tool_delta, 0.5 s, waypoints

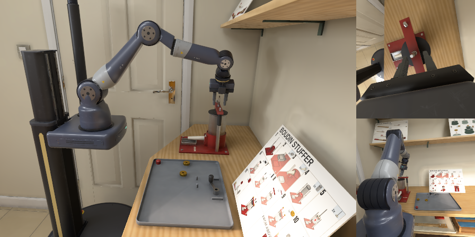R 209 299 1095, 3 94 33, 100 0 -8, 41. Base. Camera 546, 1 33 94, 100 -2 0

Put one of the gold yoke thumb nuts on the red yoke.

R391489448486495538513 B500500500
